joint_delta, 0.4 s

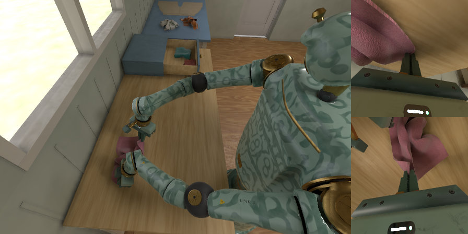R joints 69 16 -65 69 90 -102 12, 590 -94 115, 15 11 -98, 90 -42 9, 3. L joints 69 -2 -82 33 58 -65 -99, 669 83 18, 47 11 -87, -25 97 -1, 3. Torso joints 354. Base. Camera 407 328 813, 4 -63 -77, -100 -8 2

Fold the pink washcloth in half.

R500500500499500500500499 L502482502469504509484500 B500500500
